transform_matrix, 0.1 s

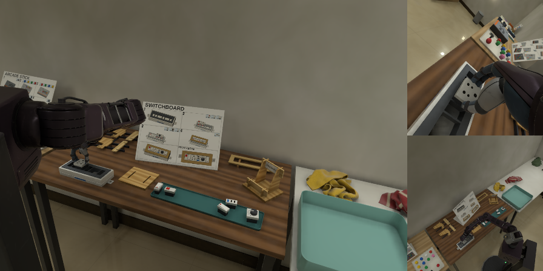R 543 -20 70, 1 0 -100, 42 91 0, 39, tips 13 13 105, 20 64 105, 6 64 105, -9 36 47, -18 35 42. Base. Camera -510 -399 722, 89 -13 -44, -11 -99 7
matrix: -0.909 0.418 0.010 0.543 0.418 0.909 -0.001 -0.020 -0.010 0.003 -1.000 0.070; gripper: 0.039; thumb: 0.013 0.013 0.105; index: 0.020 0.064 0.105; middle: 0.006 0.064 0.105; ring: -0.009 0.036 0.047; little: -0.018 0.035 0.042
base: 0.000 0.000 0.000

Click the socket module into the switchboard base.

matrix: -0.909 0.417 0.011 0.543 0.417 0.909 -0.002 -0.021 -0.010 0.003 -1.000 0.066; gripper: 0.025; thumb: 0.016 0.038 0.099; index: 0.019 0.051 0.103; middle: 0.005 0.052 0.101
